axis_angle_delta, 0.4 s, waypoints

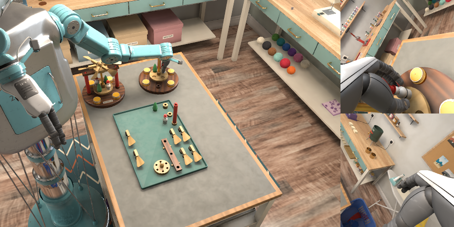R 440 -115 615, 0 0 -100, 100 -8 0, 96, tips 15 -12 123, 21 106 124, 4 106 125. L 69 756 75, -12 -7 -99, 59 -81 -1, 30, tips 15 -24 124, 24 -70 126, 7 -70 125. Base. Camera 966 -324 1208, -42 54 -73, 76 65 4

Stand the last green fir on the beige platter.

right position: 0.0 0.0 0.0
left position: 5.5 1.5 2.9; rotation: 0.01 -0.01 -1.00 6.9; gripper: 3.4; thumb: 0.0 0.2 0.0; index: 0.0 -0.2 0.0; middle: 0.0 -0.1 0.0
base: 0.0 0.0 0.0
